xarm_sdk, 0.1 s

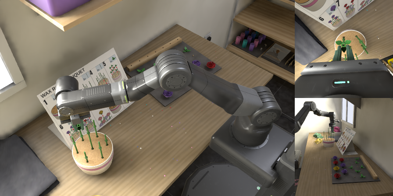R 548 520 1022, 0 0 -100, -48 -88 0, 15. Base. Camera -121 824 1988, 45 -47 -76, -72 -69 0
arm.set_servo_cartesian([548.5, 520.4, 1021.6, 179.9, 0.2, -28.7])
arm.set_gripper_position(116)
base.move(0.0, 0.0, 0.0)

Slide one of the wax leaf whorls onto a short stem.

arm.set_servo_cartesian([543.8, 523.1, 1012.5, 179.9, 0.2, -28.7])
arm.set_gripper_position(98)
base.move(0.1, 0.0, 0.0)
